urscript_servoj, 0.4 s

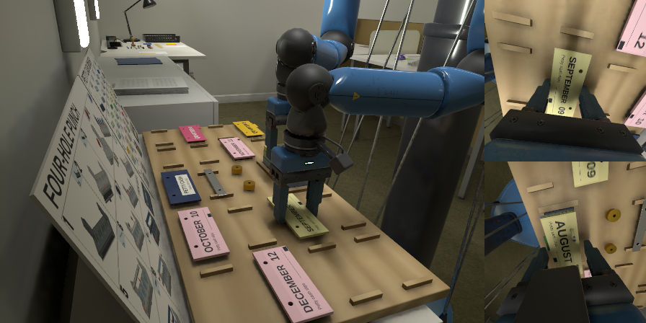R joints -42 -5 106 0 -101 -48, 320 1 76, -1 1 -100, 100 -1 -1, 71. L joints -9 -8 101 0 -94 -81, 383 169 35, 0 0 -100, 100 0 0, 55. Torso joints 710. Base. Camera 667 635 372, -32 -85 -41, -94 34 3
servoj([-0.7305, -0.0897, 1.8551, 0.0081, -1.7650, -0.8321]) # right
rq_move(62) # right
servoj([-0.1540, -0.1371, 1.7713, 0.0004, -1.6333, -1.4214]) # left
rq_move(106) # left
set_torso([0.710])
set_base([0.000, 0.000, 0.0000])

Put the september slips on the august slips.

servoj([-0.7255, -0.0915, 1.9130, 0.0081, -1.8209, -0.8367]) # right
servoj([-0.1611, -0.1404, 1.8454, 0.0002, -1.7039, -1.4144]) # left
rq_move(122) # left
set_base([0.000, 0.000, 0.0002])
